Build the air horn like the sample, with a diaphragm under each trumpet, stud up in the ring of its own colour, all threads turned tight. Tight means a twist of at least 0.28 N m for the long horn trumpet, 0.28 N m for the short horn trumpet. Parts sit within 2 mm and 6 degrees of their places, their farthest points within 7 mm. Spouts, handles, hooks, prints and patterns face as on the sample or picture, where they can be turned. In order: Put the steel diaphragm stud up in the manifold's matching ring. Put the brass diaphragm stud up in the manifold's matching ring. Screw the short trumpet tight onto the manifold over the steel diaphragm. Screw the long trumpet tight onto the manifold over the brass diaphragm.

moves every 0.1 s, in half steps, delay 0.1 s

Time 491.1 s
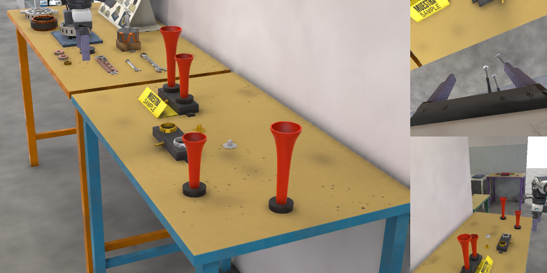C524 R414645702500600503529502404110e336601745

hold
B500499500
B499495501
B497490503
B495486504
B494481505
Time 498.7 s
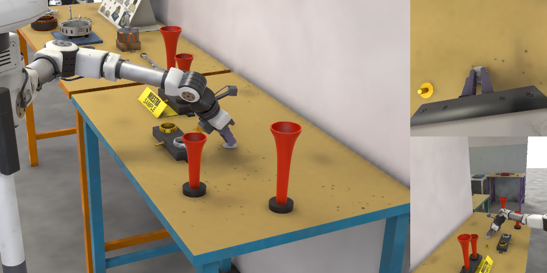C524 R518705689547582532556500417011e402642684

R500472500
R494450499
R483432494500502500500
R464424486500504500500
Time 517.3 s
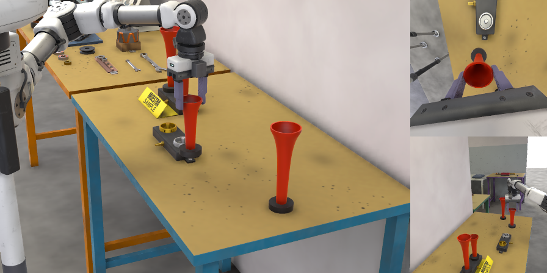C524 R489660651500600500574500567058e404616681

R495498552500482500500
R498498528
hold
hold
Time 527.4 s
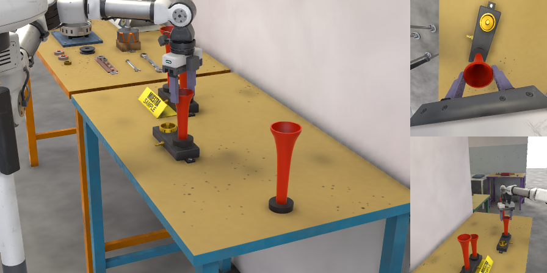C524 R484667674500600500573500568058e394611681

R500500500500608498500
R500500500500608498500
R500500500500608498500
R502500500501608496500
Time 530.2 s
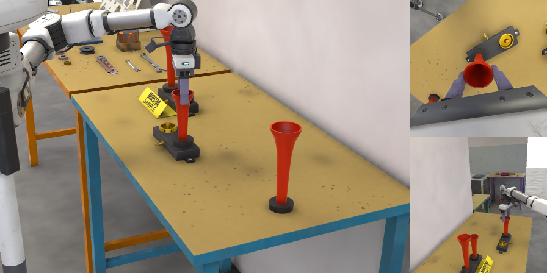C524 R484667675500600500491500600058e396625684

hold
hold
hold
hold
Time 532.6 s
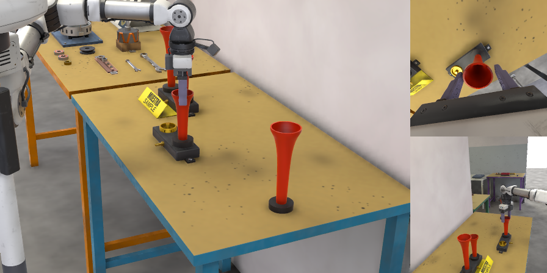C524 R484667675500600500534500406070e393609680

R500502500498392502500
R500500500498392502500e500496498
R500498500500392500500e500506502
R500500500500392500500
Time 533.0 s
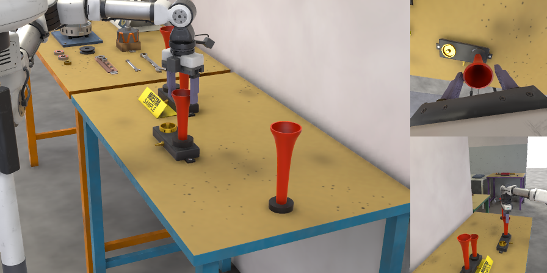C524 R484667674500600500587500451070e393610680

R500500500500394502500e502502500
R500500500500408502500e502510502
R500500500500430500500
R500500500500460500500
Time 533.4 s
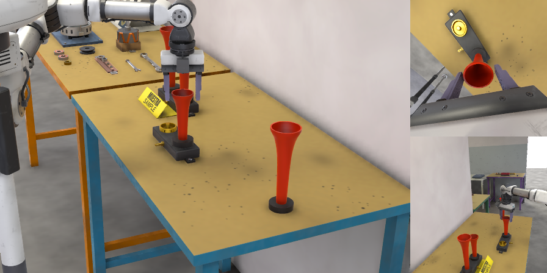C524 R484667675500600500598500520070e393610680

hold
R500500500
hold
R500500500500500500485
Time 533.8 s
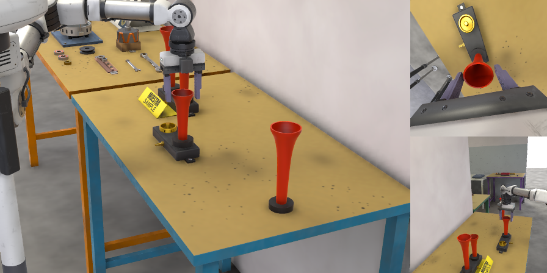C524 R484667674500600500595500532070e393609680

hold
R500500500
hold
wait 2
R500500500500504500500
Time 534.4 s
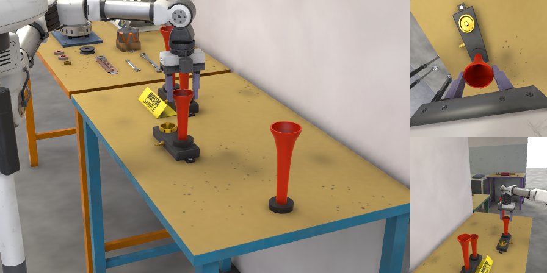C524 R484667675500600500595500532059e393609680

R500500500500526500494
R500500500500552500500
R500500500500576500500
R500500500500592498500
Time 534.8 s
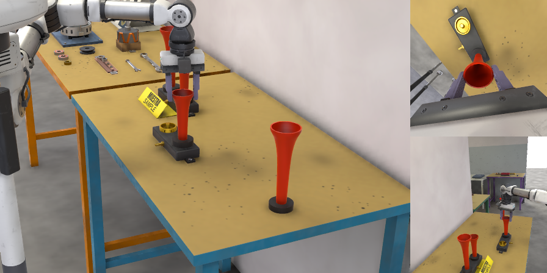C524 R484667674500600500600500497059e394612681

R500500500500600498500
R500500500500602498500
R500500500500600498500
R502500500500600498500
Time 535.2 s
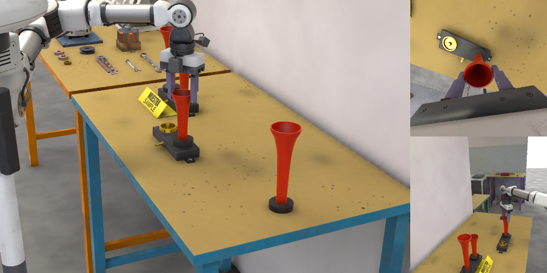C524 R483667675499600500578500437059e394616682

R502500500500602498500
R502500500501602496500
R502500500499602496500
R502500500498602498500
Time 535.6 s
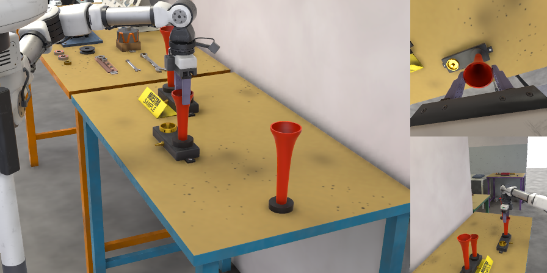C524 R483667675500600500513500401059e394620683

R502500498500602498500
R500500498500602498500
R500500498498602498500e501524504
R502500498498602498500e498506502
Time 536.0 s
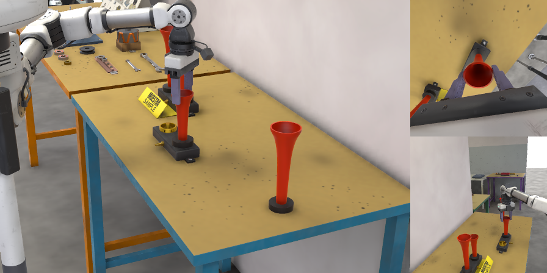C524 R484667675500600500441500419059e395624684

R502500498500602498500e500488498
R500500498500600498500
R500500498500600498500
R500502498500602498500
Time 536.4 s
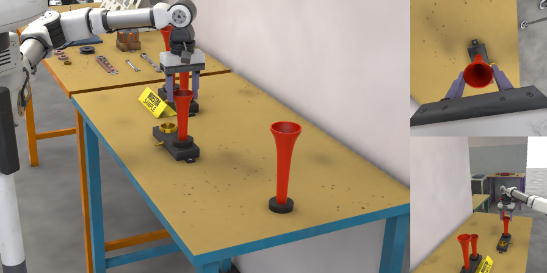C524 R484667675499600500402499481059e395624684

R500502498500602498500e498508502
R500500498501600496500e492486498
R500500498499592496500
R500500498498580498500
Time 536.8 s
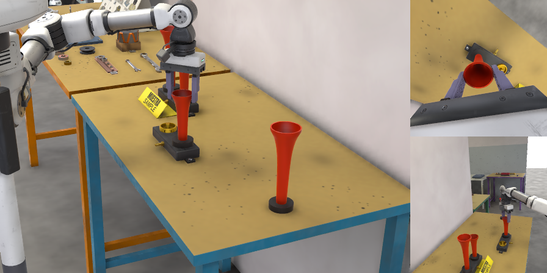C524 R484667675499600501419499559059e396623684

R500500498498562498500
R500500498498548498500
R500500498498536498500
R500500498498524498500
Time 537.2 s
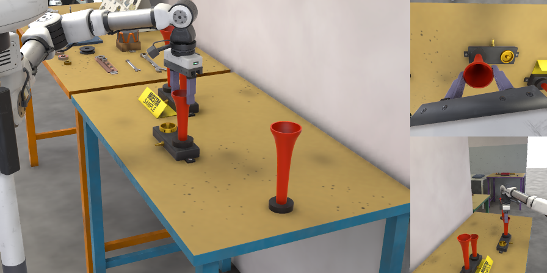C524 R484667675499600501444499583059e396625684

R500500498498516498500
hold
R500500500500498500500
hold
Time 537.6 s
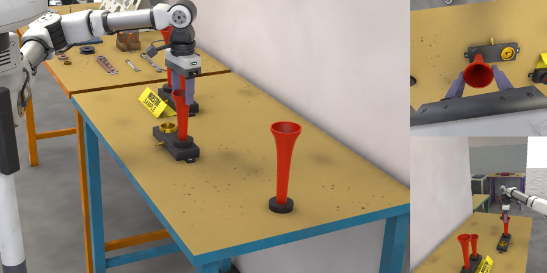C524 R484667675500600501446499584059e396625684

hold
hold
hold
R500500500500508500500
R500500500500514500500
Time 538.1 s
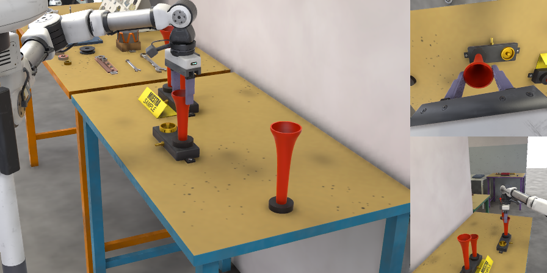C524 R484667675500600501447499585059e396625684

R500500500500514500500
hold
R500500500500500500500
hold
hold
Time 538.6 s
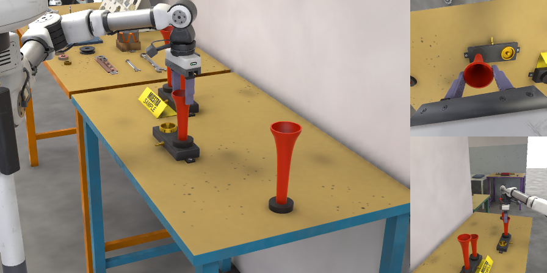C524 R484667675500600501447499585059e396625684

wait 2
R500500500500508500500
R500500500500516500500
R500500500500516500500
hold
R500500500500500500500
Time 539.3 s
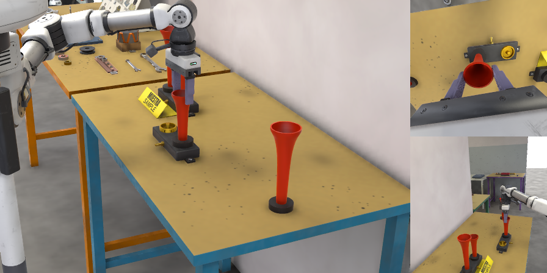C524 R484667675500600501449499586059e396625684

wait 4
R500500500500508500500
R500500500500516500500
R500500500500516500500
hold
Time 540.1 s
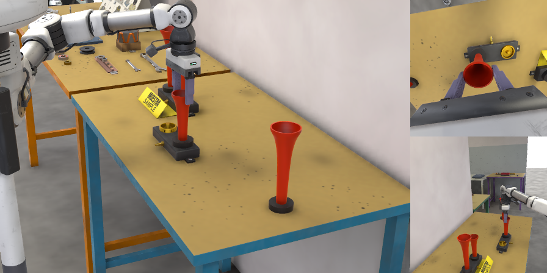C524 R484667675500600501451499587059e396625684

R500500500500500500500
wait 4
R500500500500508500500
R500500500500516500500
hold
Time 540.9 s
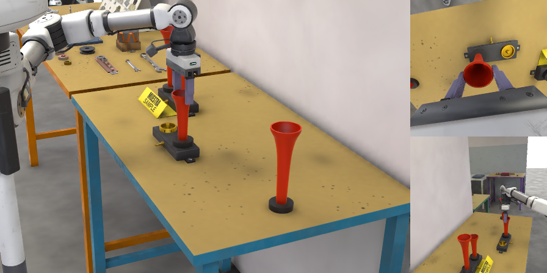C524 R484667675500600501453499588059e396625684

R500500500500514500500
R500500500500500500500
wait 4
R500500500500508500500
R500500500500516500500
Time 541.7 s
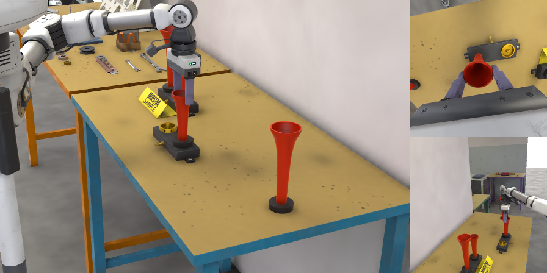C524 R484667675500600501453499588059e396625684

R500500500500516500500
hold
hold
R498500500500510500519
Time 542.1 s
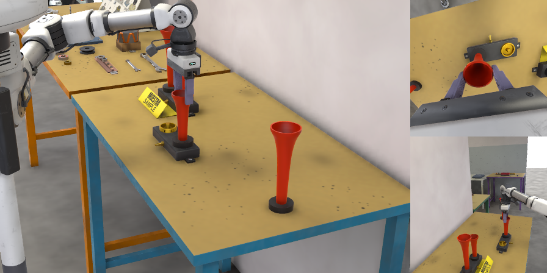C524 R484667675500600501456499590059e396625684

hold
hold
hold
hold
hold
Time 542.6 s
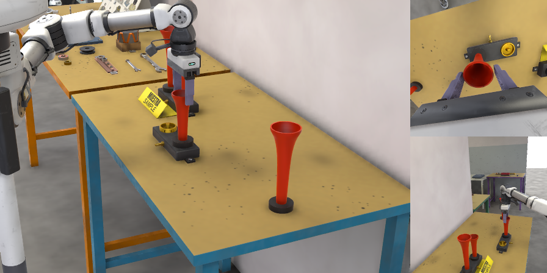C524 R484667675500600501458499591078e396625684

hold
hold
R500486500
R500472500
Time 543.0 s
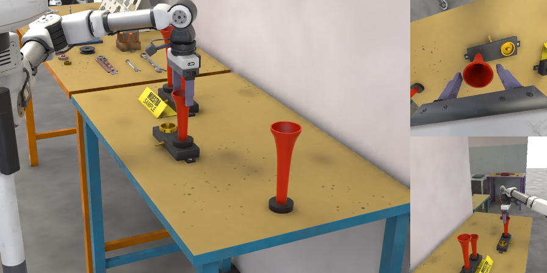C524 R484667675500600501460499591078e396625684

R500462498e504462493
R503460497e498450489
R516468481500494500500e515460489
R531478462500484500500
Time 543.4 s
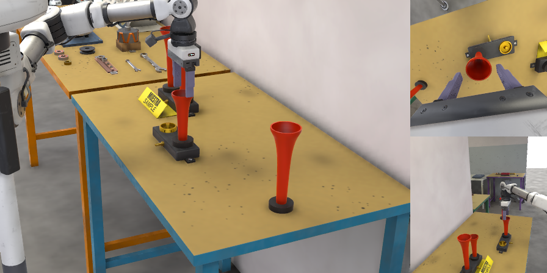C524 R485659674500600501459499591078e397617682

R549484441500462500500
R560486427500438500505
R566488418500422500500
R569490416498416500508
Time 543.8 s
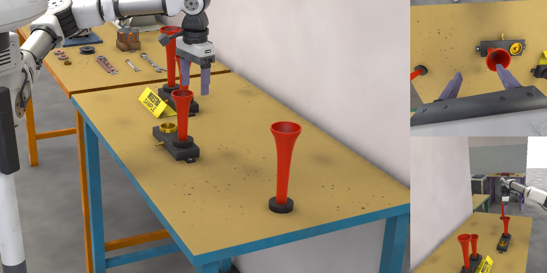C524 R498655659500600501425499566080e411611677

R566490420498418500500
R561492425500422500503
R555492432500430500500
R552494437500436500503
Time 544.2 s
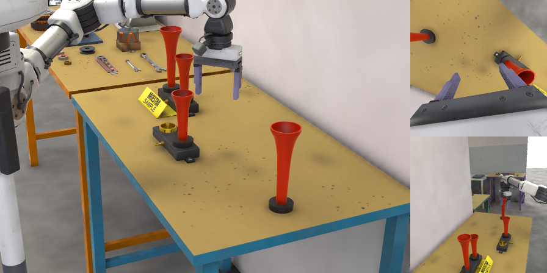C524 R510654644499600501402499521089e426606669

R557494434500430500500
R563492423500422498504e572506452
R569492416500416498500
R569494416498414500500
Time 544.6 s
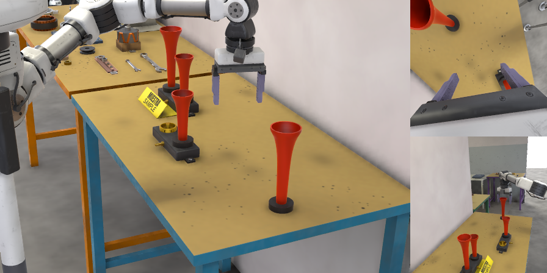C524 R522652629500600501406500467096e441605658

R568494418498414500500
R568494418500418500500
R566496422500428500500
R560500429500442500500
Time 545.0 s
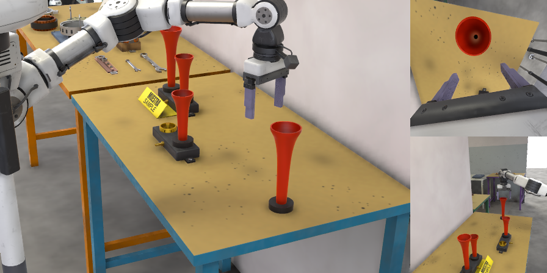C524 R537651611499600500443500418096e456605640

R543504450500466498500
R525506470500488498500
R511504488
R503502497500500500500
